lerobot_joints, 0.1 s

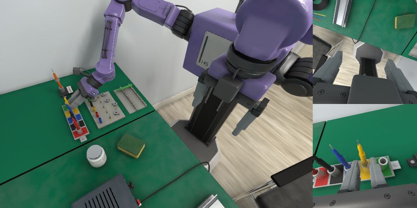R joints 125 58 20 110 -2 45 105, 605 -385 61, 82 -15 -55, -17 -98 0, 24. L joints 151 34 55 103 -9 -106 86, 431 137 340, 0 0 -100, 0 -100 0, 94. Torso joints 662. Base. Camera 692 182 600, -51 -44 -74, -71 70 7
{"right_j1.pos": 125.1, "right_j2.pos": 58.1, "right_j3.pos": 20.1, "right_j4.pos": 110.0, "right_j5.pos": -1.8, "right_j6.pos": 45.0, "right_j7.pos": 105.2, "right_grip.pos": 25, "left_j1.pos": 150.7, "left_j2.pos": 34.1, "left_j3.pos": 55.2, "left_j4.pos": 102.8, "left_j5.pos": -9.2, "left_j6.pos": -106.3, "left_j7.pos": 85.7, "left_grip.pos": 100, "t1.pos": 662.1, "forward.pos": 0.0, "left.pos": 0.0, "turn_left.pos": 0.0}

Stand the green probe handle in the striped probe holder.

{"right_j1.pos": 143.0, "right_j2.pos": 50.5, "right_j3.pos": 6.5, "right_j4.pos": 116.0, "right_j5.pos": 30.8, "right_j6.pos": 35.6, "right_j7.pos": 91.6, "right_grip.pos": 25, "left_j1.pos": 150.7, "left_j2.pos": 34.3, "left_j3.pos": 55.2, "left_j4.pos": 102.9, "left_j5.pos": -9.3, "left_j6.pos": -106.3, "left_j7.pos": 85.7, "left_grip.pos": 100, "t1.pos": 662.3, "forward.pos": 0.1, "left.pos": 0.0, "turn_left.pos": 0.0}
